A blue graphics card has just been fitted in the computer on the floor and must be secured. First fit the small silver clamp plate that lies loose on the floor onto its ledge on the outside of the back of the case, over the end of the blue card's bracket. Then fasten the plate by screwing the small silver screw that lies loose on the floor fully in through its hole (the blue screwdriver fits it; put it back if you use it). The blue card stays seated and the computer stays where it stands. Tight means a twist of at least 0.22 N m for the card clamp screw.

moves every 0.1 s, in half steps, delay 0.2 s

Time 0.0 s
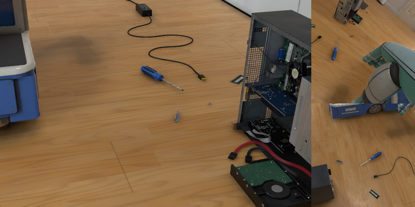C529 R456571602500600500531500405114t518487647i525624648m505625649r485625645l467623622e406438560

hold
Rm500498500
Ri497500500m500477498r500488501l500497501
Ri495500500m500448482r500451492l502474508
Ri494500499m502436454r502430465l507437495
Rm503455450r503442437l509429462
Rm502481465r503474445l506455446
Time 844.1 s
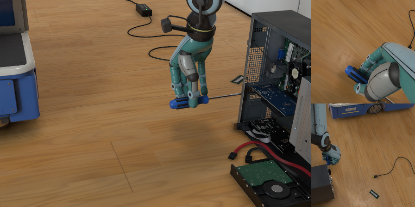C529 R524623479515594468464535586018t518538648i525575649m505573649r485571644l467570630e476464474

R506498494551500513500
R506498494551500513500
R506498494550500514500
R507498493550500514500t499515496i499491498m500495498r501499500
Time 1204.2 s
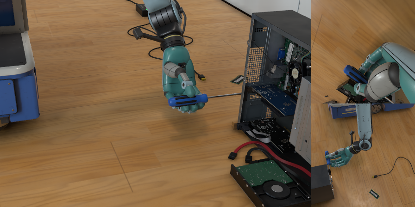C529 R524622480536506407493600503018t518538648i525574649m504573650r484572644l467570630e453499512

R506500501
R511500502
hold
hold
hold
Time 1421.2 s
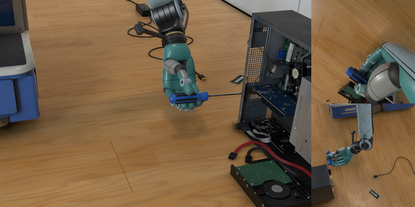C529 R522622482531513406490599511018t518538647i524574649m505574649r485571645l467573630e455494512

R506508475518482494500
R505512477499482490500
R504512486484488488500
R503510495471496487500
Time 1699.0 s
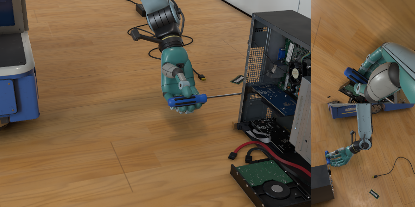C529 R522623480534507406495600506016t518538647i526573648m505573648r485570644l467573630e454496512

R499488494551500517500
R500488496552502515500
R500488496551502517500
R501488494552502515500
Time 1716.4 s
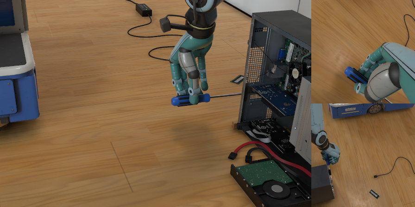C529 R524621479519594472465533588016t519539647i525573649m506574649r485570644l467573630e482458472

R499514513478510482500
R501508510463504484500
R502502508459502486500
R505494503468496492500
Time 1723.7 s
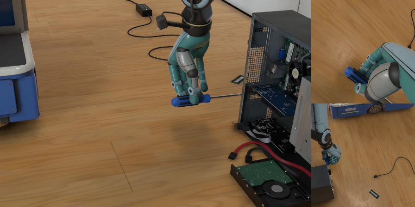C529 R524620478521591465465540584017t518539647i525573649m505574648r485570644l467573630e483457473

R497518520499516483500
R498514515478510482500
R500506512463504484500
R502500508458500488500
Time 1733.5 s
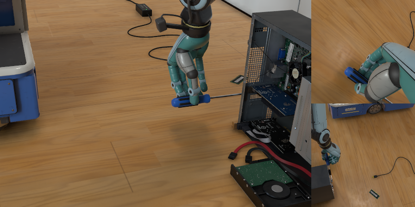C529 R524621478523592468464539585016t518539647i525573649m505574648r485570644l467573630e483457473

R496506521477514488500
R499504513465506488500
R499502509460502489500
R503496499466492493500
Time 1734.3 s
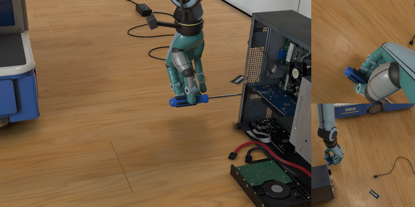C529 R524622480528583452472555579016t518539647i525573649m505574648r485570644l467573630e483455483

R506492490542498516500
R504492500535504515500
R502488513523512512500
R500490519501514506500
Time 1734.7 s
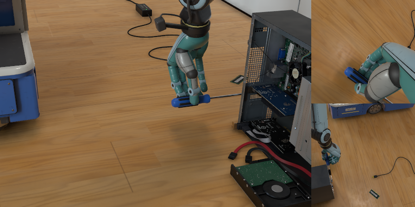C529 R524621478523591466464540584016t518539647i525573649m505574648r485570644l467573630e483456473

R498494518479510499500
R499500513465504492500
R498502511456500487500
R500506507465498485500
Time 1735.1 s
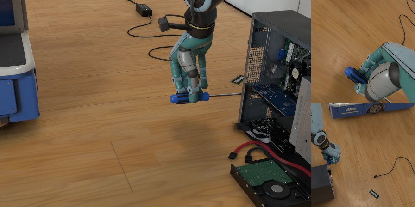C529 R524620480518592466468538587016t518539647i525573649m505574648r485570644l467573630e483455477

R501510503480496483500
R500510500492496486500
R498508499
hold
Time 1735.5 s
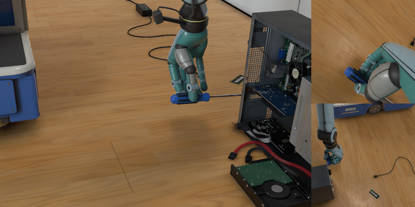C529 R524621480525584451471555579016t517539647i525573648m505574648r485570644l467573630e483454484

hold
hold
R494500499t503522492m500495498
R490500496
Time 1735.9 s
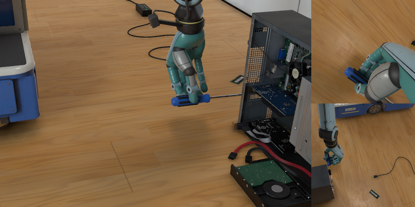C529 R524621480528583451472556578016t517539647i525573648m505574648r485570644l467573630e483455484

hold
hold
hold
hold
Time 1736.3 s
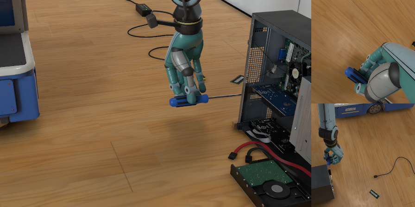C529 R523622480528583451472556578016t518539647i525573649m505574649r485570644l467573630e483454484

R500498500
R502498501
hold
R502498501
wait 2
R500498500
R500496500
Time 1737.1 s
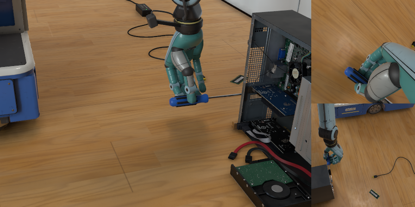C529 R523621480528583451472556578016t518539647i525573649m505574649r485570644l467573630e483454484

hold
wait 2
R505498503
R510498504
hold
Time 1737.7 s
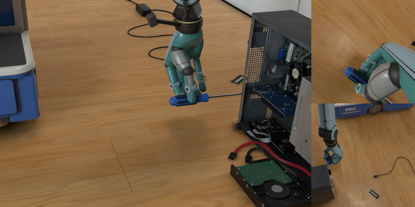C529 R523621480528583451472556578016t518539647i525573649m505574649r485570644l467573630e483454484

hold
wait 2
R503496507500504500500
R503494511502508501500
R501492510511508505500
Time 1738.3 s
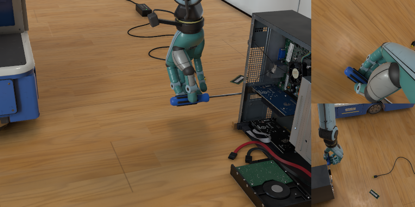C529 R524621480528583451472556578016t518539647i525573649m505574648r485570644l467573630e483454484

R502492504524506507500
R504494498537504509500
R506496494543502510500
R506504494539500501500
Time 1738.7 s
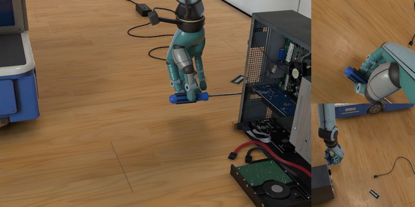C529 R523620482524585453473552581016t518539647i525573649m505574648r485570644l467573630e483454483

R503516495527498491500
R501518498505498484500
R502514501483500482500
R501508506466500483500
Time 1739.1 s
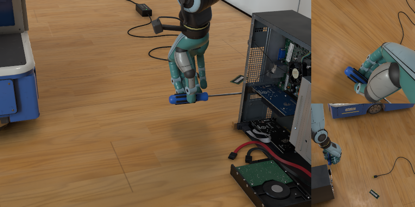C529 R523622482523593472473534590016t519539647i525573649m505574648r485570644l467573630e483457473

R501504506457500485500
R505496503465498492500
R507488497477494500500
R508486495486494503500
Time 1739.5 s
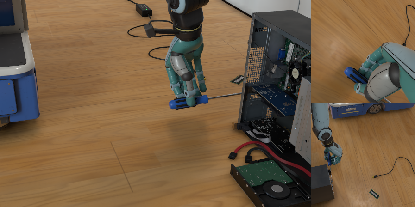C529 R523623481529587460475547585016t519539647i525573649m505574648r485570644l467573630e483456479

hold
hold
hold
hold
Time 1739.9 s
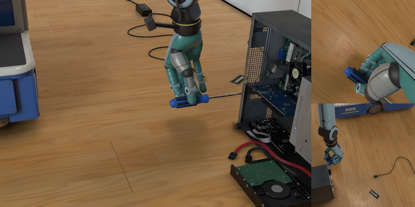C529 R524622480530582452473556578016t519539647i525573649m505574648r485570644l467573630e483454484

hold
R503500507503504495500
R501504510504508493500
R501502506517508496500
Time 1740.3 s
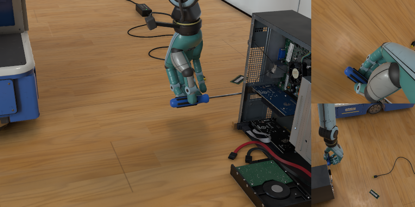C529 R524622480530582452473556578016t519539647i525573649m505574648r485570644l467573630e483454484

R504500500528504503500
R506496494540502508500
R507494493543498510500
R511484486533492515500t501522492r500499500
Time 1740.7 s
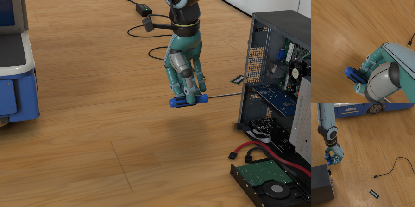C529 R523623481529586458475549583016t518539647i525573649m505574649r485570644l467573630e483455479

R514478478516484517500
R513480480493486512500
R507486488473490502500
R503496499460494492500
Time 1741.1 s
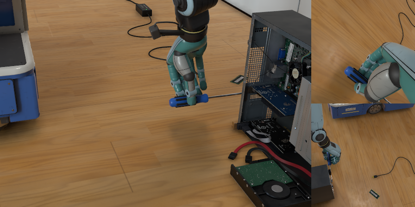C529 R524621480524593473468534589016t519539647i525573649m505574649r485570644l467573630e483456472

R500500507457498485500
R499508516468506483500
R499514525484512481500
R495514523501516484500
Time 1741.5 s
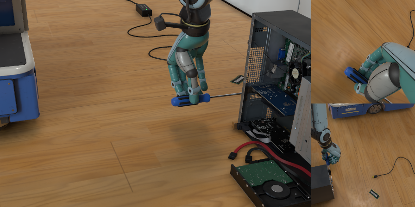C529 R524620478527586457467550580016t518539647i525573649m505574649r485570644l467573630e483454481

R499508513519512493500
R503500502532506501500
R505498496542502507500
R509492494540500511500
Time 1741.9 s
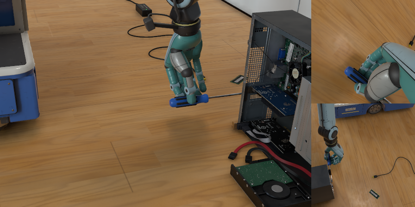C529 R523622481530584455476552582016t518539647i525573649m505574649r485570644l467573630e483455481

R509482496527500517500
R508476498508498517500
R507480500485498509500
R503490502469498500500
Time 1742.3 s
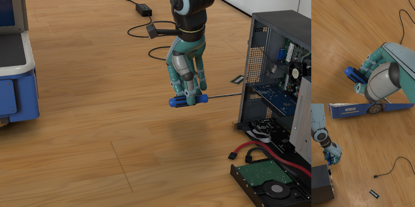C529 R523622482524593471473534590016t519539647i525573649m505574649r485570644l467573630e483456473

R501498506458500493500
R501500506460498489500
R503506502473496486500
R504508498485492486500
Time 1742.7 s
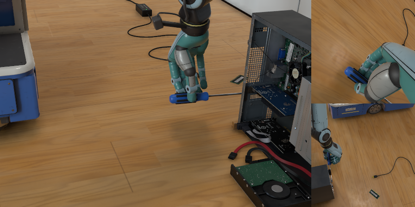C529 R523620481522588458472547584016t518539647i525573649m505574649r485570644l467573630e483454481

R503508495495494490500
hold
hold
R504498500
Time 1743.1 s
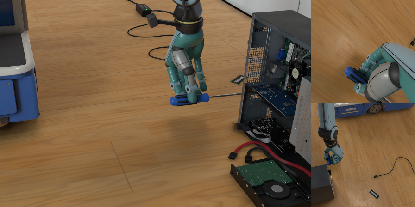C529 R524621480529583452473556579016t518539647i525573649m505574649r485570644l467573630e483454484

hold
hold
R506490506500502504500
R505484508499504509500
R505482503510504514500
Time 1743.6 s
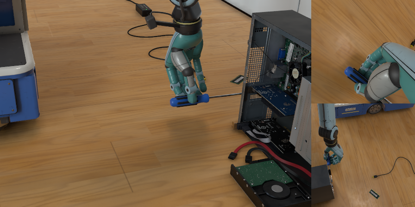C529 R524621480529582452473556578016t518539647i525573649m505574649r485570644l467573630e483454484

R506486499525504513500
R506490494537504513500
R507494493542502512500
R508498486536494506500
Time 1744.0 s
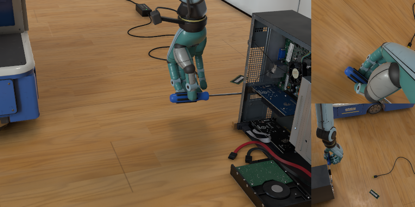C529 R523620481522588458471547583016t518539647i525573649m505574649r485570644l467573630e483454480

R508502479522486499500t500521492m500494498r500498499
R506504483500486493500
R505504491479490489500
R502504501463494487500
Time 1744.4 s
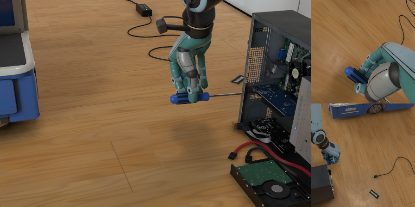C529 R524620479522593472466534588016t518539647i525573648m505574649r485570644l467573630e483456472

R500502507458498484500
R502504513467504485500
R498504518482510487500
R499504516
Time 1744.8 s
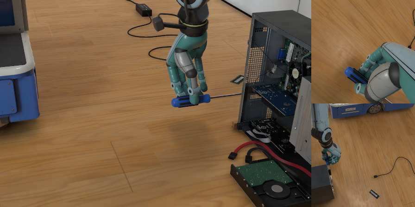C529 R524621478529585456467552579016t518539647i525573648m505574649r484570644l467573630e483454480

hold
hold
hold
hold
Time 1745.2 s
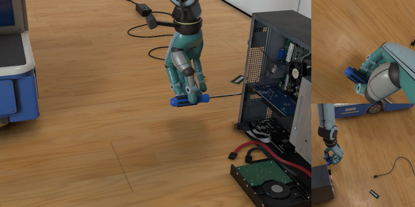C529 R524621480530583452472555578016t518539647i525573648m505574649r484570644l467573630e483454483

R505502496500496496500
R506506490504492493500
R507506485515492498500
R508500486528494503500
R509496489539496510500
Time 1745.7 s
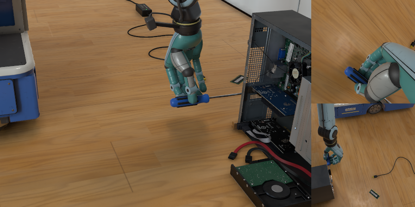C529 R524622480532582453472555578016t518539647i525573648m505574649r485570644l467573630e483454483

R508492495541498514500
R506486506531508514500
R503480518516516517500
R502482523492516509500
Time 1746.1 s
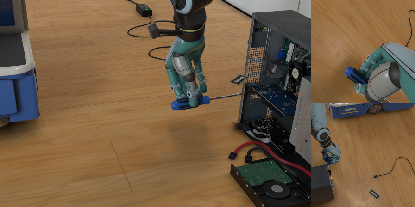C529 R524622479528591470468539586016t518539647i525573648m505574649r485570644l467573630e482457472

R500488519473512502500
R501496514461504495500
R501500510457500490500
R502504504468496487500
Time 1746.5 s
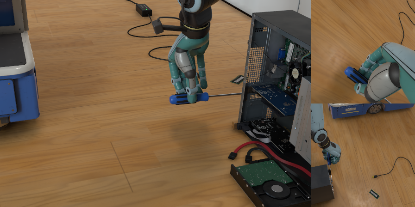C529 R523620481522591465472540587016t518539647i525573648m505574649r485570644l467573630e482455478

R504508498482492487500
R504506493493492489500
hold
hold
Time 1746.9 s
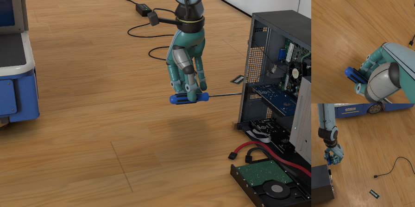C529 R524621481528583452473555579016t518539647i525573648m505574649r485570644l467573630e482454484

hold
R504498500
hold
hold
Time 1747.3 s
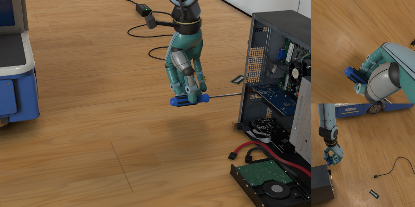C529 R524621480530582452473556578016t518539647i525573648m505574649r485570644l467573630e482454484

R503498507500504500500
R502498513502510501500
R500498512512510503500
R501496506526508507500
R504496498537504509500
R506496494543502510500
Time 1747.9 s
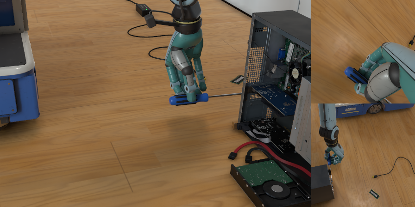C529 R523621482527585454475552582016t518539647i525573648m505574649r485570644l467573630e482454483

R506502490538496503500
R508510484526490495500m500494497r500499500
R506512487505490489500
R504510493482492487500
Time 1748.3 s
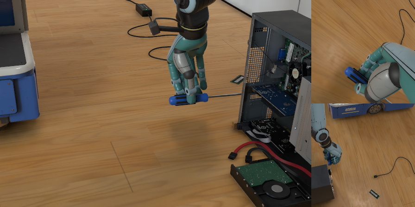C529 R523622481524593471473535590016t518539647i525573648m505574649r484570644l467573630e481457473

R502506501465498485500
R501504506457500485500
R505494508465500492500
R505486508476500501500
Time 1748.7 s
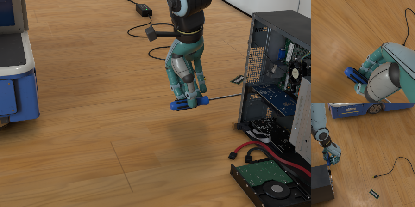C529 R524624480531587461473547584016t518539647i525573648m505574648r484570644l467573630e481457478

R504482505
R503486502492500505500
hold
hold
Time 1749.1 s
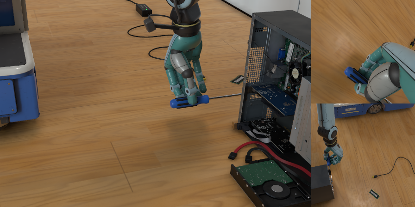C529 R524622480531582453473555579016t518539647i525573648m505574648r484570644l467573630e483454483

hold
hold
R507496493500494500500
R507494485502490501500
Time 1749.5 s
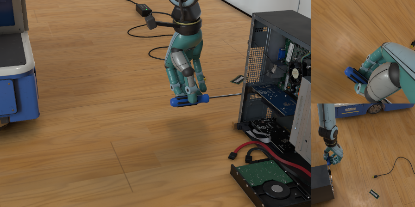C529 R524622480530582452472556578016t518539647i525573648m505574648r484570644l467573630e483454484

R509494482513490506500
R507494485527494510500
R507494488538498514500
R506494494543502515500
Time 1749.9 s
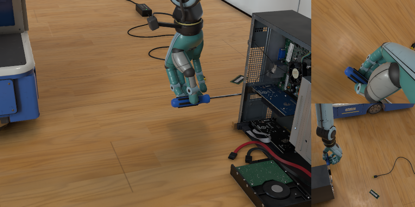C529 R524621478530585457468552579016t518539647i525573648m505574648r484570644l467573630e483454480

R504496509535512508500
R499500525521520501500
R497502528496520495500
R498502522476514493500
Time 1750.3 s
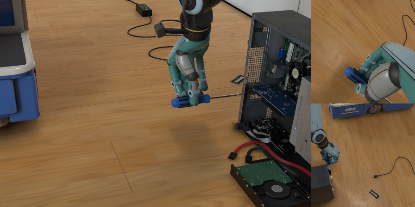C529 R524621480524593472469534589016t518539647i525573648m505574648r484570644l467573630e482456472

R499502513464506490500
R500502507458502488500
R505498496467492489500
R509496482480480495500
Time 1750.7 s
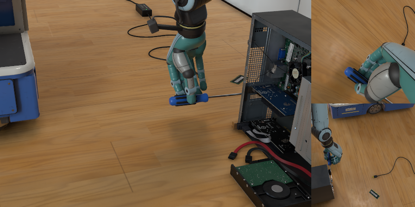C529 R523622481525588461475545586016t518539647i525573648m505574648r484570644l467573630e482455477

R509494475502478501500
R509494477521484508500
R508494484535494512500
R508494491543498515500t502521493r501498500
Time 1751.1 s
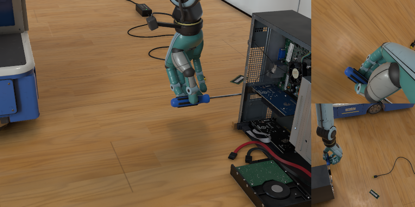C529 R524621478530585457468552579016t517539647i525573648m505574648r484570644l467573630e483454480

R506490501533504515500
R504484512519512514500
R501486517498512508500
R501490514477508500500
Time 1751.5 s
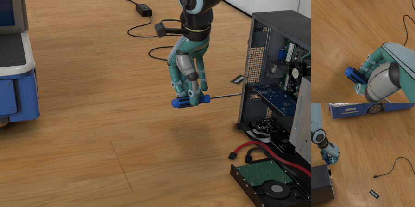C529 R524621479523593472466535587017t518539647i525573648m505574648r485569645l467573630e482456472

R500496512464502494500
R499500509458500488500
R499506509467500485500
R501514506481500481500
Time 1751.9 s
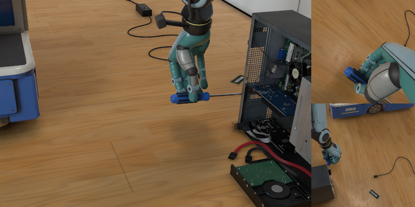C529 R524620480523588459469547583017t518539647i525573648m505574648r485569645l467573630e483454479

R501512503493498484500
hold
hold
hold
